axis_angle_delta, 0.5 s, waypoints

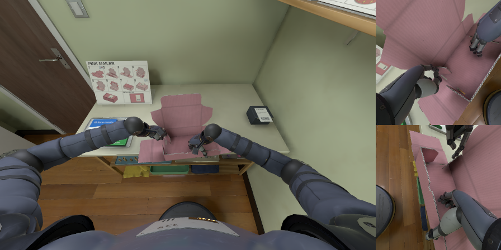R 437 -58 810, -18 -21 -96, 62 73 -28, 86, tips 15 -6 125, 21 95 125, 4 96 125, -12 91 122, -27 91 108. L 469 158 857, -23 -3 -97, -93 29 21, 0, tips 32 -78 95, 28 -109 121, 5 -41 64, -10 -38 59, -22 -38 55. Base. Head 0 52. Camera 124 0 1450, 62 0 -79, 0 -100 0

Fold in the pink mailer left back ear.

right position: -0.1 -0.2 -0.2; rotation: -0.65 0.76 0.02 0.9; gripper: 8.7; thumb: 0.0 0.0 0.0; index: 0.0 0.1 0.0; middle: 0.0 0.0 0.0; ring: 0.0 0.0 0.0; little: 0.0 0.1 -0.1
left position: 1.8 -4.2 -3.4; rotation: -0.33 0.40 -0.85 0.2; thumb: 0.0 0.0 0.0; index: 0.2 -0.1 0.0; middle: 0.0 0.0 0.0; ring: 0.0 0.0 0.1; little: 0.0 0.0 0.0
base: 0.0 0.0 0.0
head: -0.9 -0.4
